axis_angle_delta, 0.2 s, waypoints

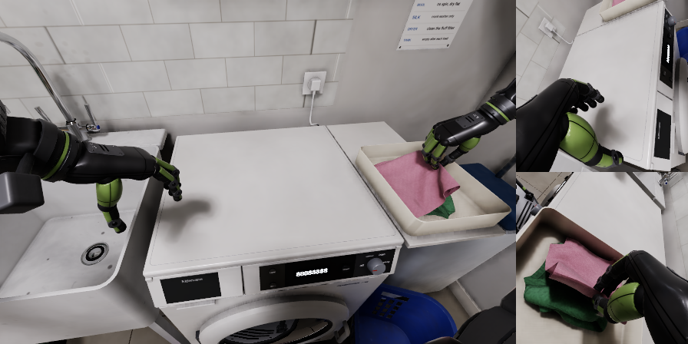R 376 -608 949, 3 -8 -100, 34 94 -7, 0, tips 16 41 122, 21 56 125, 4 57 124, -12 52 122, -27 54 109. L 379 71 1027, 0 0 -100, -45 89 0, 79, tips 15 0 124, 21 -94 126, 4 -94 126, -13 -95 122, -27 -92 108. Base. Head -18 42. Camera 101 -28 1318, 71 -23 -67, -31 -95 0

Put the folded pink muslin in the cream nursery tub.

right position: -0.1 -0.8 -0.5; rotation: -0.88 -0.47 0.03 0.7; gripper: 0.0; thumb: 0.0 0.8 -0.3; index: 0.0 -0.6 -0.2; middle: 0.0 -0.2 -0.1; ring: 0.0 0.0 0.0; little: 0.0 0.0 0.0
left position: 0.0 0.0 0.0; gripper: 7.9; thumb: 0.0 0.0 0.0; index: 0.0 0.0 0.0; middle: 0.0 0.0 0.0; ring: 0.1 0.0 0.0; little: -0.1 -0.3 -0.2
base: 0.0 0.0 0.0
